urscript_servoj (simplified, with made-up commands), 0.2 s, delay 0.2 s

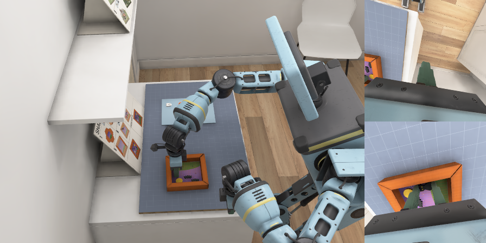R joints 124 1 -113 57 -71 75 50, 602 -14 29, 0 0 -100, 3 -100 0, 31. L joints 119 58 -81 124 97 -98 67, 413 254 134, 0 0 -100, 0 100 0, 0. Torso joints 407. Base. Camera 580 979 1279, -1 -72 -70, -100 3 -2
right: servoj([2.1568, 0.0251, -1.9771, 1.0036, -1.2401, 1.3043, 0.8785])
right: rq_move(182)
left: servoj([2.0805, 1.0193, -1.4156, 2.1667, 1.6952, -1.7189, 1.1620])
left: rq_move(255)
set_torso([0.407])
set_base([0.000, 0.000, 0.0000])

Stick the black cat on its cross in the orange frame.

right: servoj([2.1503, 0.0267, -1.9800, 1.0043, -1.2452, 1.2967, 0.8787])
right: rq_move(159)
left: servoj([2.0807, 1.0184, -1.4157, 2.1651, 1.6952, -1.7191, 1.1613])
